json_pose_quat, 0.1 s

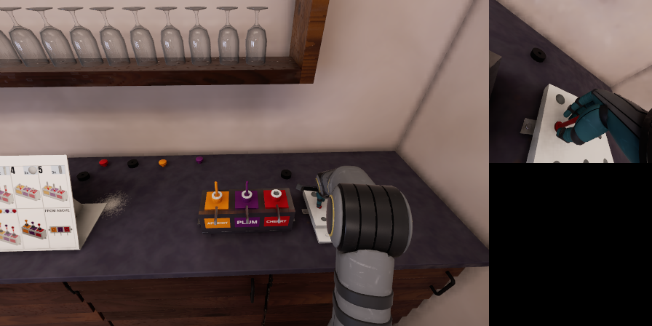R 551 -133 57, 0 0 -100, 87 -50 0, 20, tips 12 23 105, 18 55 106, 4 56 105. Base. Camera 26 155 662, 78 -3 -63, -4 -100 0
{"arm": {"position": [0.551, -0.133, 0.057], "rotation": [0.002, -0.866, -0.500, -0.001], "gripper": 0.020, "thumb": [0.012, 0.023, 0.105], "index": [0.018, 0.055, 0.106], "middle": [0.004, 0.056, 0.105]}, "base": [0.000, 0.000, 0.000]}

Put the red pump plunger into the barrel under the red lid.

{"arm": {"position": [0.551, -0.133, 0.055], "gripper": 0.019, "thumb": [0.012, 0.025, 0.105], "index": [0.018, 0.053, 0.106], "middle": [0.004, 0.054, 0.105]}}
